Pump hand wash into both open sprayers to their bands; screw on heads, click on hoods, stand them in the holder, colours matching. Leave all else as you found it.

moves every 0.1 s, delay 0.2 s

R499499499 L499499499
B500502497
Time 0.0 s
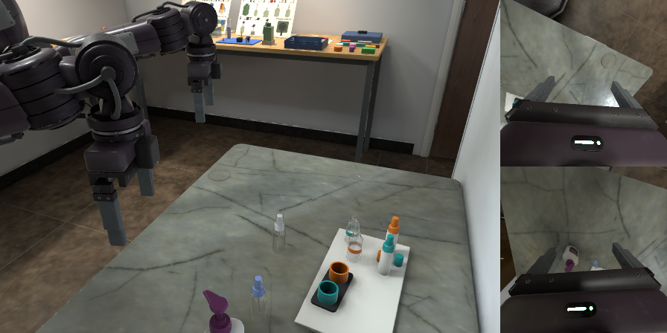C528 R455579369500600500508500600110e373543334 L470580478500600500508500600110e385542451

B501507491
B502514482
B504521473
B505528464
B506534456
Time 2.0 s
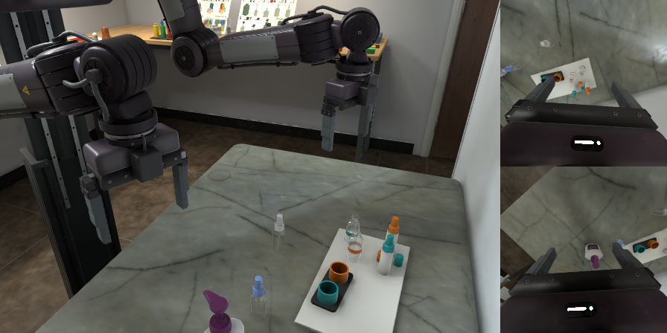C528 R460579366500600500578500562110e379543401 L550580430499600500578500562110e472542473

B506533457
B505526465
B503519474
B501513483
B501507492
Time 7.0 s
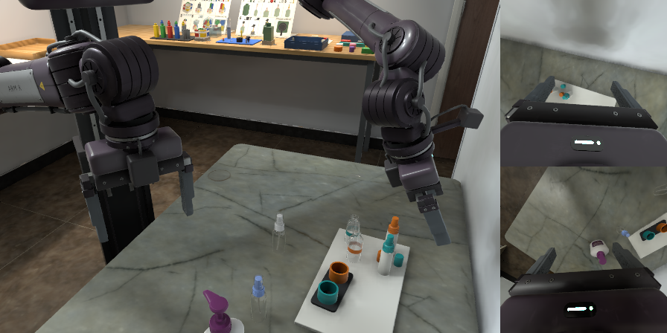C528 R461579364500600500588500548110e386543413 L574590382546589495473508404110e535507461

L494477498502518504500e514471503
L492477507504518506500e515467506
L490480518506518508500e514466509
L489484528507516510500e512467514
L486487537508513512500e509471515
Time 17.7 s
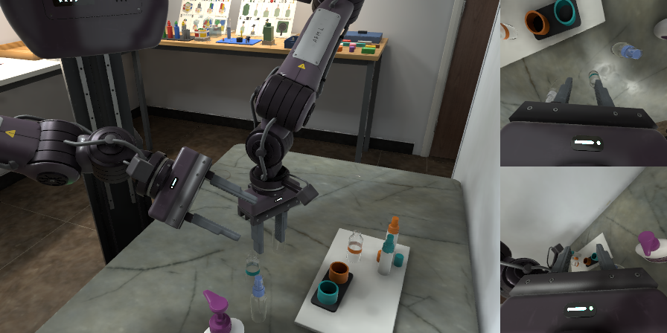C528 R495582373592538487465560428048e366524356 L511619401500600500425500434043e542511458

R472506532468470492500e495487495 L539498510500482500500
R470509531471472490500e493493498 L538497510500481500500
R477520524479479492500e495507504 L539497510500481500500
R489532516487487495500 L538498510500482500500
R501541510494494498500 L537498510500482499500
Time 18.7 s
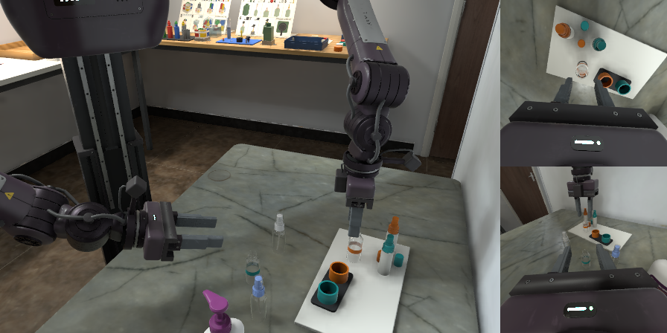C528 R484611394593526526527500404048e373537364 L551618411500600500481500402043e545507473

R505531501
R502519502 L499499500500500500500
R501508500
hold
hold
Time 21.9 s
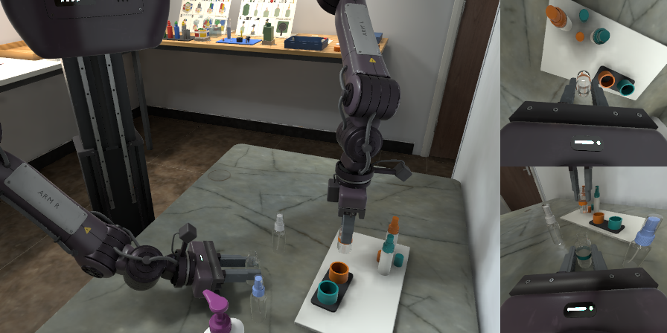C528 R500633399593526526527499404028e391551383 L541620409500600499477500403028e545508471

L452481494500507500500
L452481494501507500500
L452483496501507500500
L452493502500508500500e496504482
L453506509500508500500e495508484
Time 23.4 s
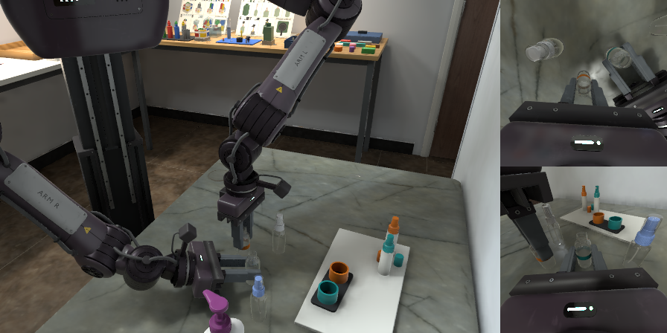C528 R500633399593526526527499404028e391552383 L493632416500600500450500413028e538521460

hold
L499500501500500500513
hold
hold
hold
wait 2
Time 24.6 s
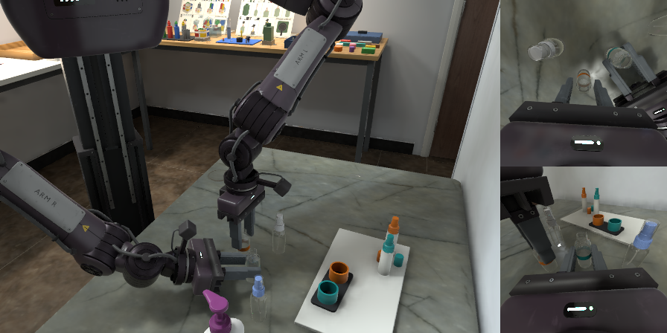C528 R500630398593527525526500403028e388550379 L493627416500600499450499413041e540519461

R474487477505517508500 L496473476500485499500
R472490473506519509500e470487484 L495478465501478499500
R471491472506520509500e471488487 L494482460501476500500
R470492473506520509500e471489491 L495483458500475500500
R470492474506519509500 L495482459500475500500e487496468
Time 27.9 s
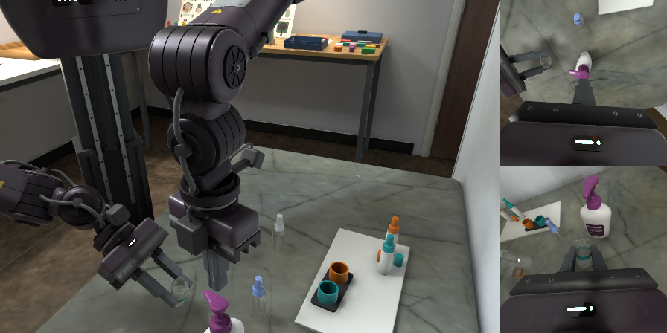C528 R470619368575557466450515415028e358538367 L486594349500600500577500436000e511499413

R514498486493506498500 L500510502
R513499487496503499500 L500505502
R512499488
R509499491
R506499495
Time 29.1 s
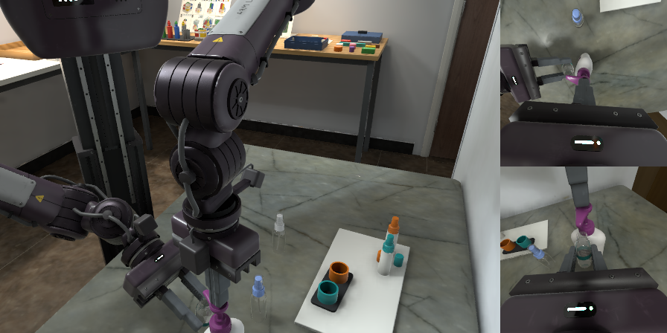C528 R481619356572548450440506420028e370544370 L486601349500600500577500436000e510503413

L499510502
L499511502
L499512502
L499510502
L499503502
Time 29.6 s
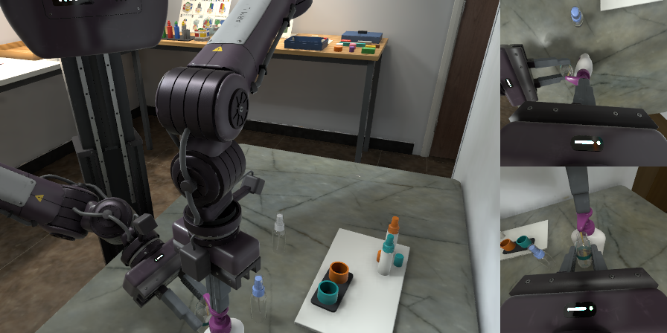C528 R481619356572548450440506420028e370544370 L486604349500600500577500436000e508505412

L499496502
L499492502
L499492502
L500499502
L500506502
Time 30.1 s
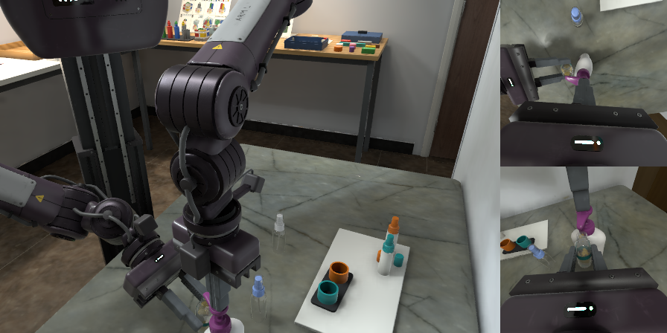C528 R481619356572548450440506420028e370544370 L486602349500600500577500436000e509504413

L499509502
L499511502
L500512502
L500510502
L500503502
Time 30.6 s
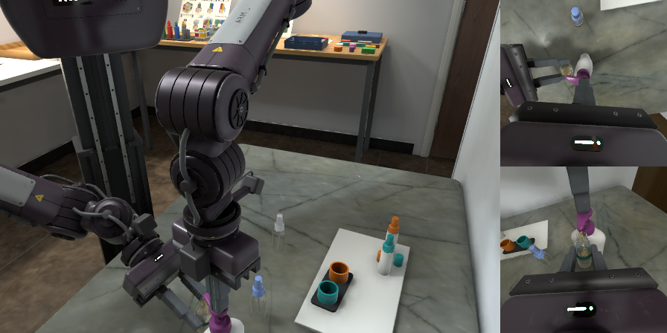C528 R481618356572548450440506420028e370544370 L486604349500600500577500436000e508505412

L500496502
L500492502
L500492503
L500499502
L499506502
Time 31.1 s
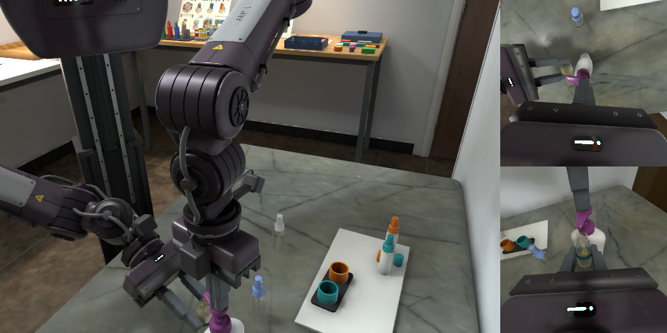C528 R481619356572548450440506420028e370544370 L486602349500600500577500436000e509504413

L499509502
L499511502
L499512502
L499510502
L499503502
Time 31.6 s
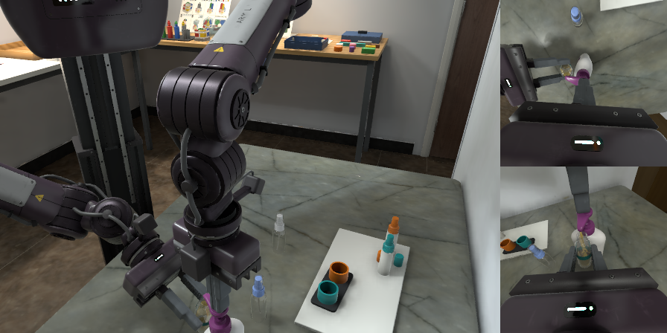C528 R481618356572548450440506420028e370544370 L486604349500600500577500436000e508506413

L499496502
L499492502e502493501
L499492502
L499499502
L499506502
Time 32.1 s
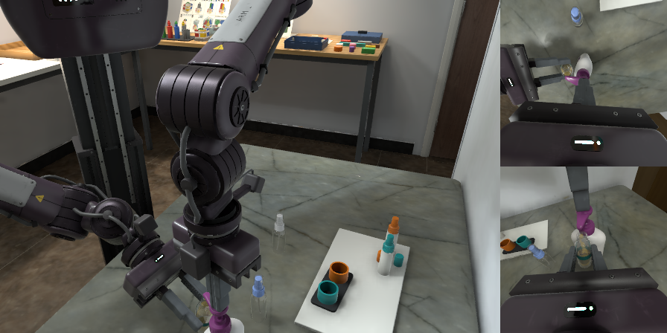C528 R481619356572548450440506420028e370544370 L486602349500600500577500436000e509503413

L499509502
L499511502
L499511502
L499510502
L499503502
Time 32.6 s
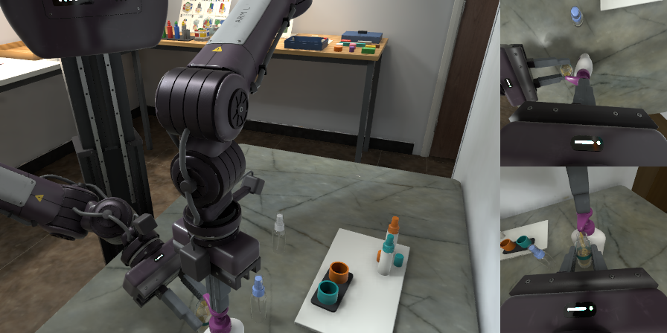C528 R481618356572548450440506420028e370544370 L486604349500600500577500436000e508505412

L499496502
L500492502
L499492502
L499499502
L500506502
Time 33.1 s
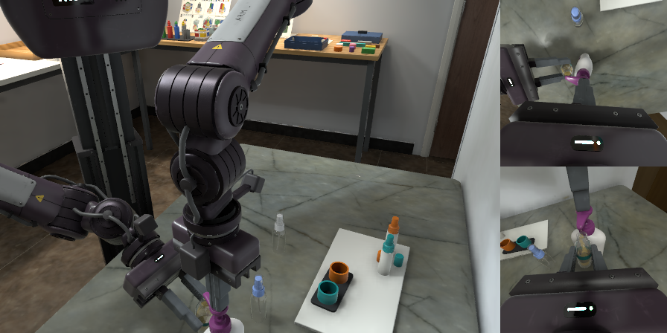C528 R481619356572548450440506420028e370544370 L486602349500600500577500436000e509504413

L500509502
L500511502
L500512502
L500510502
L500503502
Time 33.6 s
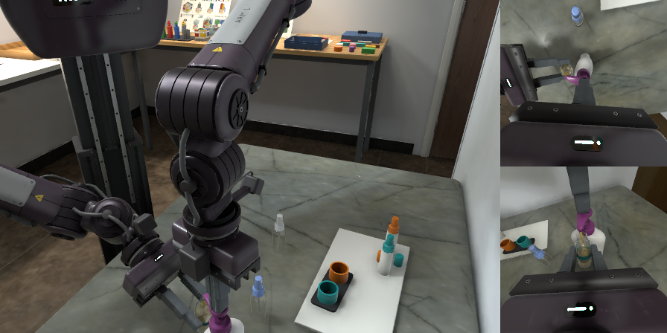C528 R481618356572548450440506420028e370544370 L486604349500600500577500436000e508505412

L500496503
L500492502
L500492502
L500498502
L500506502
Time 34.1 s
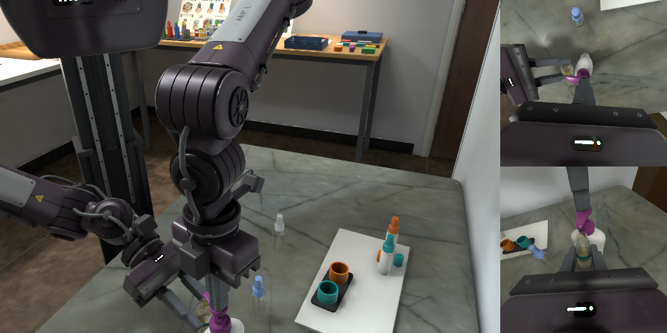C528 R481619356572548450440506420028e370544370 L486602349500600500577500436000e509504413

L500510502
L500511502
L500511503
L500510503
L500503502
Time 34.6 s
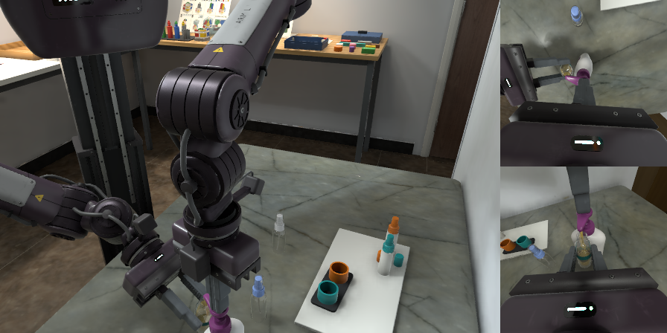C528 R481618356572548450440506420028e370544370 L486604349500600500577500436000e508506413

L500496502
L500492503
L500492503
L500499502
L500506502e495501498
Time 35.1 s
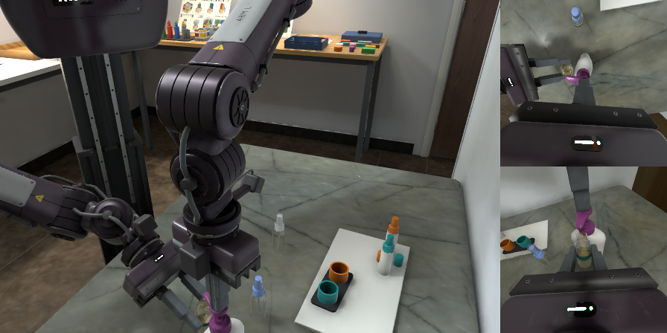C528 R481619356572548450440506420028e370544370 L486602349500600500577500436000e510504413

L499509502
L499511502
L499511502
L499510502
L499503502
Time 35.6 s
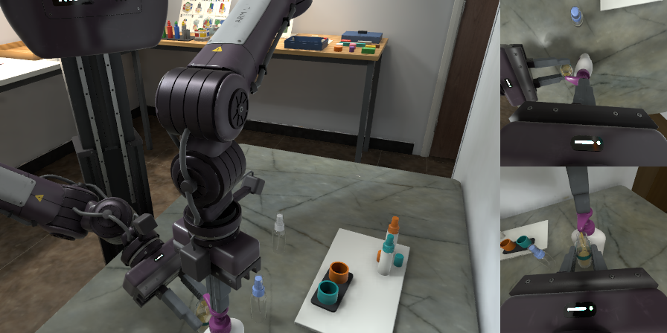C528 R481618356572548450440506420028e370544370 L486604349500600500577500436000e508505412

L499496502
L499492502
L499491502
L500494502
L500497502
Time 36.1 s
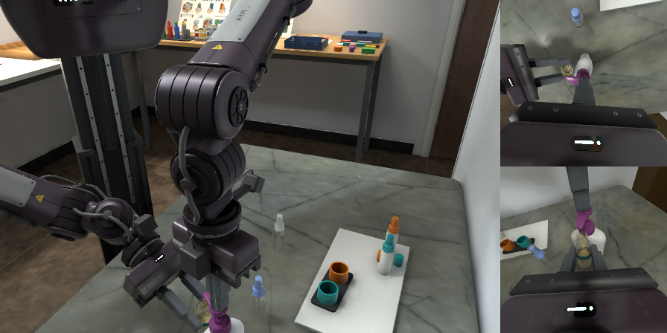C528 R481619356572548450440506420028e370544370 L486602349500600500577500436000e509503413

hold
hold
hold
hold
hold
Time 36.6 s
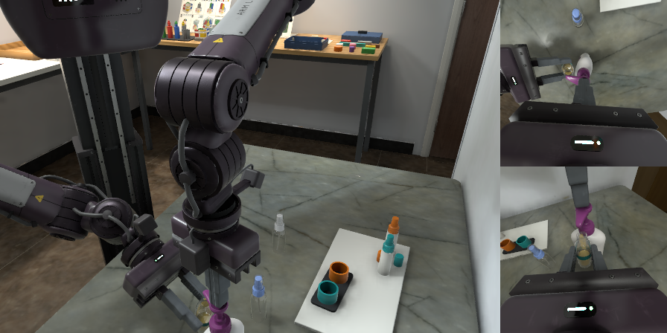C528 R481619356572548450440506420028e369544370 L486601349500600500577500436000e510503413

hold
hold
hold
L499504502
L499509502
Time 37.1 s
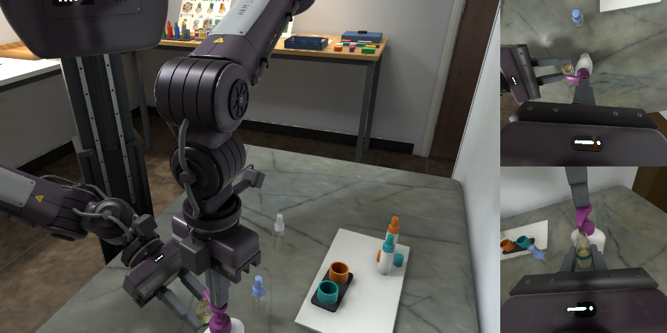C528 R481619356572548450440506420028e369544370 L486601349500600500577500436000e510503413

L500510501
L500511501
L500512502
L500510502
L500503502
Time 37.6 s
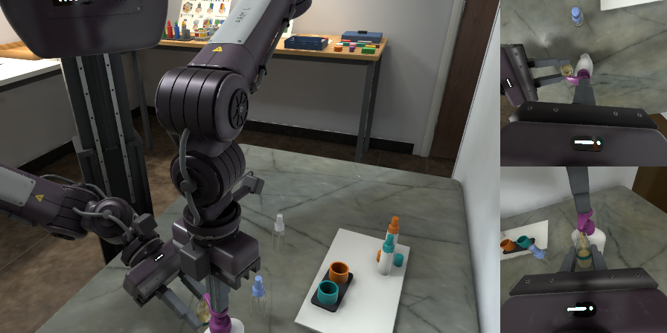C528 R481618356572548450440506420028e370544370 L486604349500600500577500436000e508505413

L500496502
L500492502
L500492502
L500499502
L500506502
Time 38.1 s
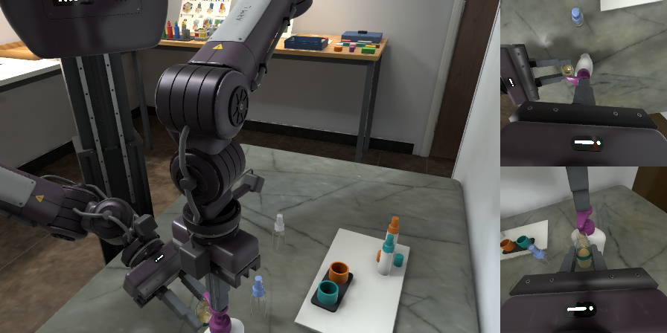C528 R481619356572548450440506420028e370544370 L486602349500600500577500436000e509504413

L499510502
L499512502
L499511502
L500509502
L500503502
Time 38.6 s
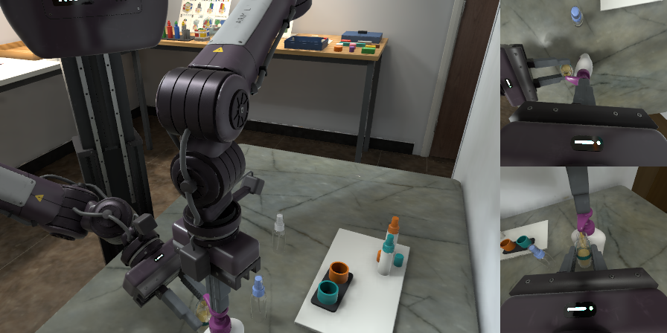C528 R481618356572548450440506420028e370544370 L486604349500600500577500436000e508506413

L499496502
L500492502
L500491502
L499494502
L499497502
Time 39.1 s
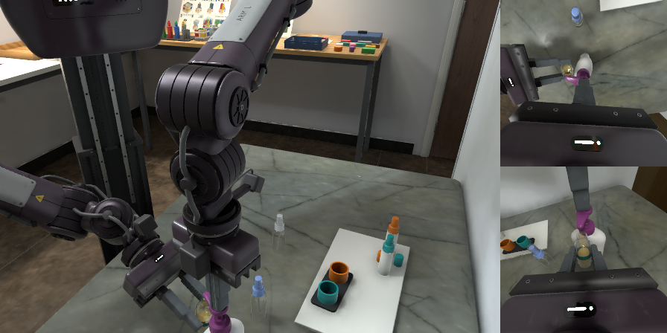C528 R481619356572548450440506420028e370544370 L486602349500600500577500436000e510504413

hold
hold
hold
hold
hold
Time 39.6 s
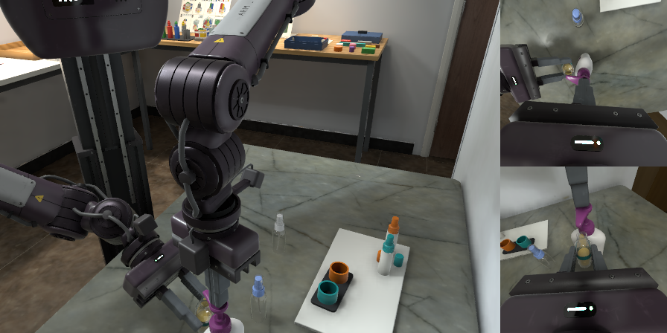C528 R481619356572548450440506420028e369544370 L486601349500600500577500436000e510504413

hold
hold
hold
hold
hold
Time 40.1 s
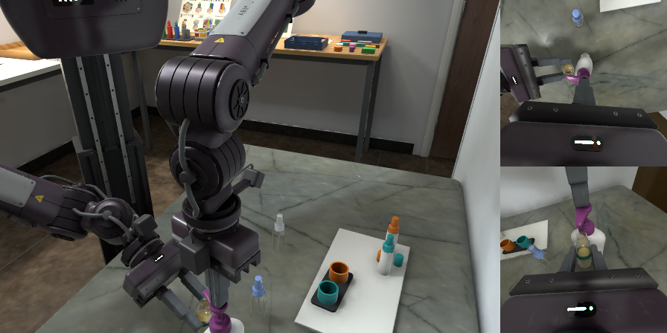C528 R481619356572548450440506420028e370544370 L486601349500600500577500436000e510504413

hold
hold
hold
hold
hold
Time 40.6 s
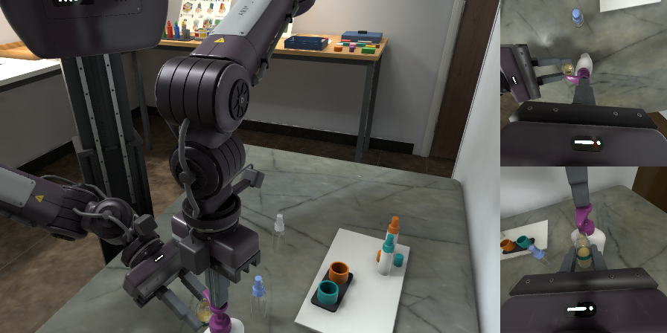C528 R481619356572548450440506420028e370544370 L486601349500600500577500436000e510504413

R496499506
R492499511
R491501519499497499500
R495503527499491498500
R508505533498483496500
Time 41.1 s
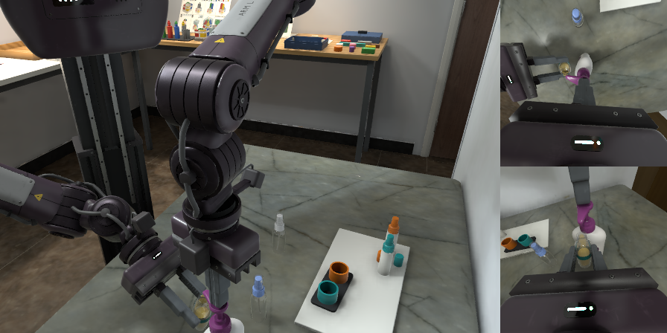C528 R479619359572548450441506420028e368544371 L486601349500600500577500436000e510504413

R521506536497477494500
R527507537497474493500e521500498
R527508538497473493500e525500499
R526508538497473493500
R524508539497473494500
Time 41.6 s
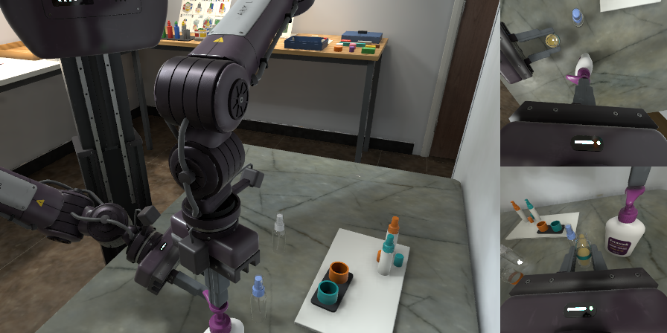C528 R485622375588539475470506405028e372544371 L486601349500600500577500436000e510504413

R523507539497473494500
R521508536497475494500
R513513523498484496500
R505517511499493498500
R501514505
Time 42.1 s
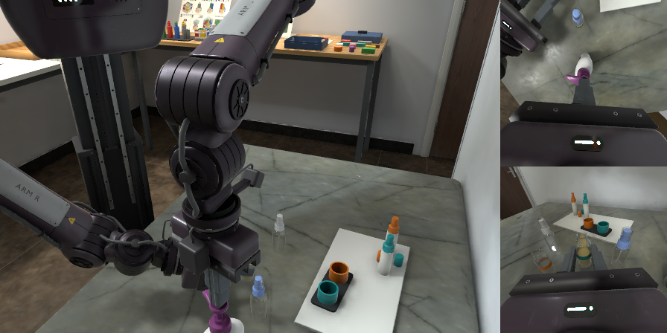C528 R499627397594527523524500403028e390548378 L486601349500600500577500436000e510504413

R499508502500500500500
R499504500
hold
hold
hold
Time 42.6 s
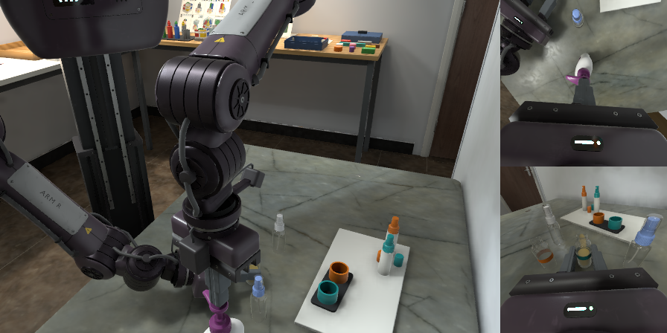C528 R500633399593526526527500404028e393551383 L486601349500600500577500436000e510504413

hold
hold
hold
hold
hold
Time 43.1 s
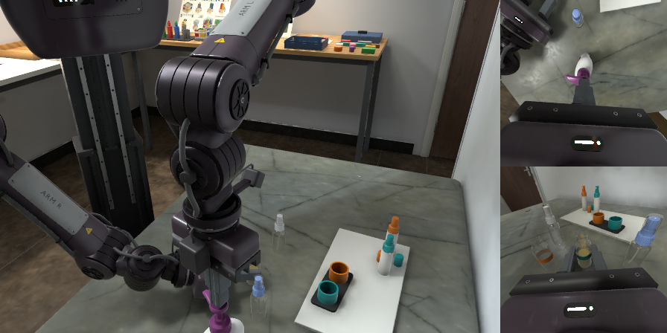C528 R500633399593526526527500404028e393551383 L486601349500600500577500436000e510504413

hold
hold
R499499501500500500520
hold
hold
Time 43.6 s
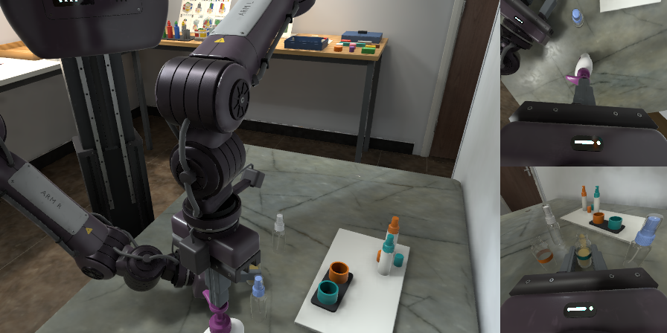C528 R500633399593526526527500404028e393551383 L486601349500600500577500436000e510504413

hold
hold
hold
R499499500
R494498499
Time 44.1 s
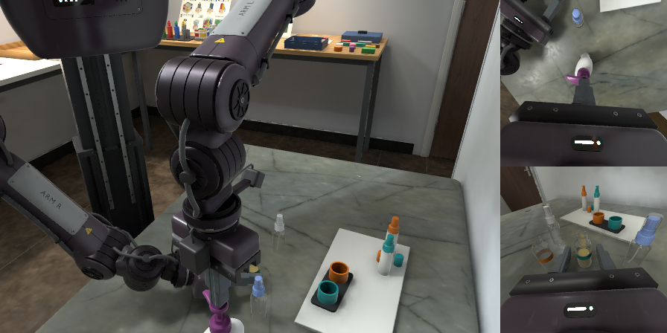C528 R500633399593526526527500404048e392551383 L486601349500600500577500436000e510504413

R488496497
R479493495
R472492499
R473492514
R477495529
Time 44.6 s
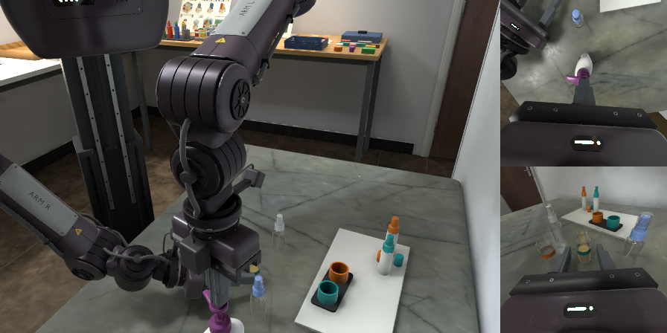C528 R493631397593526526527500404048e385548377 L486601349500600500577500436000e510504413

R483496534
R488498531e489505505
R493498522
R496499513
R498500506
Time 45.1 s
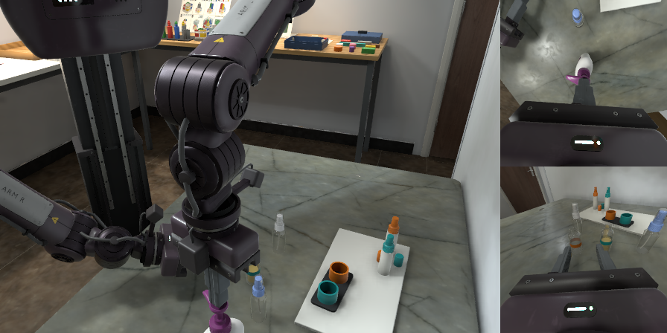C528 R483629411593526526527500404048e378549376 L486601349500600500577500436000e510504413

hold
hold
hold
hold
hold
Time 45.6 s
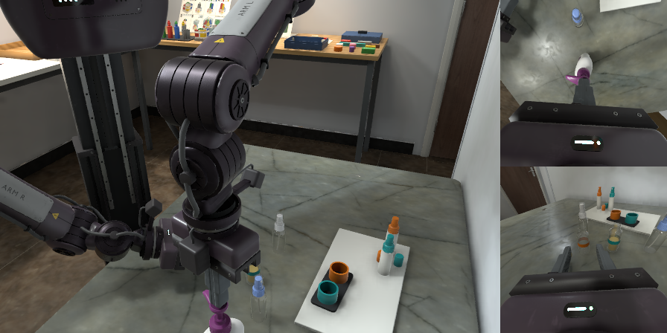C528 R482629413593526526527500404048e378549377 L486601349500600500577500436000e510504413

hold
hold
hold
hold
R503501502
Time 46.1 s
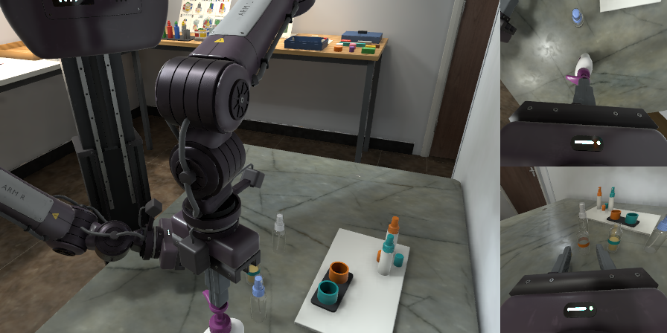C528 R482629413593526526527500404048e378549377 L486601349500600500577500436000e510504413

R508502504
R514504506
R518505506
R519505506
R518504505
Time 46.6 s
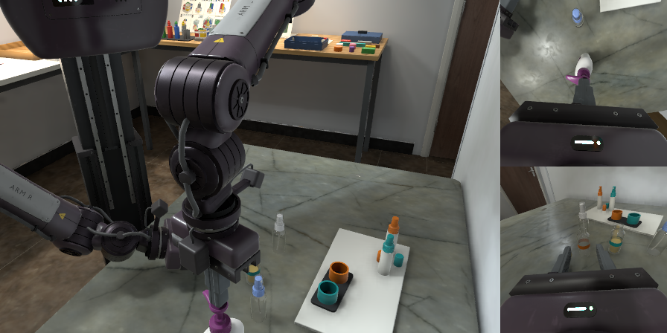C528 R487631415593526526527500404048e382551380 L486601349500600500577500436000e510504413

R514503505
R510502504500500501500
hold
R501500500
hold
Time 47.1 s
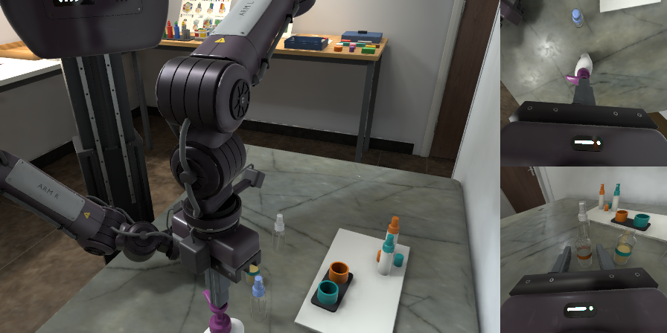C528 R495633417593526526527500404048e388553384 L486601349500600500577500436000e510504413

R499499501500500500472
hold
hold
hold
hold
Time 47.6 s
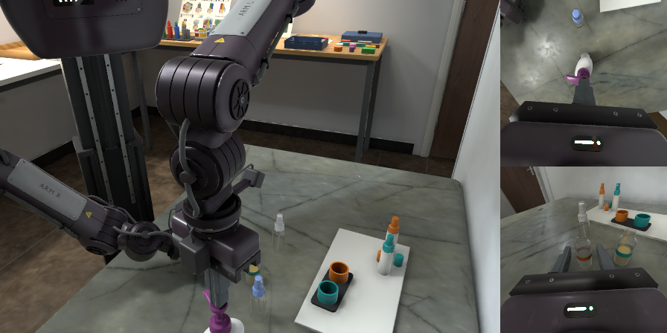C528 R495633417593526526527500404044e388553384 L486601349500600500577500436000e510504413

hold
hold
hold
R500500501500500500490
hold
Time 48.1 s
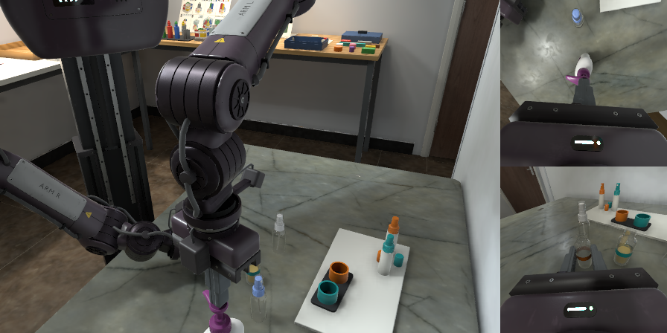C528 R495633417593526526527500404027e388553384 L486601349500600500577500436000e510504413

R499498501
R499493501
R498488497500501500500
R494485488500506501500
R489484478501512503500
